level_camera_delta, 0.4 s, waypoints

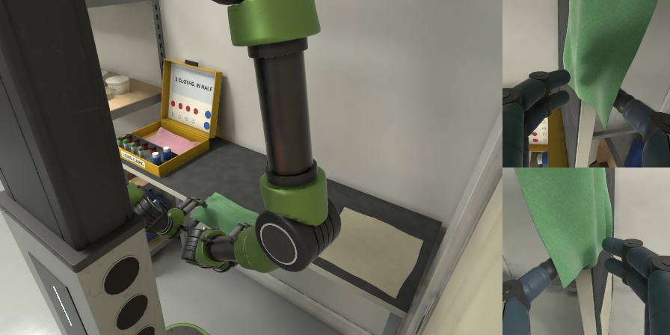R 7 715 721, 57 26 78, 15 -97 21, 31, tips 0 -24 146, 12 24 147, -12 25 147. L -153 715 837, 57 26 78, -15 97 -21, 32, tips 0 25 146, 12 -24 147, -12 -24 147. Base. Camera 718, 1 54 84, 100 -2 0

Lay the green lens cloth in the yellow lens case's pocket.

R493494491500500500483t500510500i500490500m500492500 L494495491500500500483t500490500i500508500m500510500 B500500500
